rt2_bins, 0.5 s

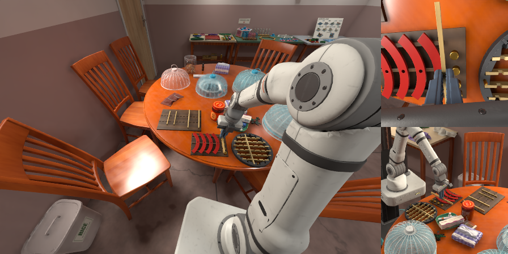R 462 119 69, -3 14 -99, 21 -97 -14, 5. Camera 1 171 597, 66 18 -73, 26 -96 0

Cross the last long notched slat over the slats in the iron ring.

0 131 36 128 135 129 128 255
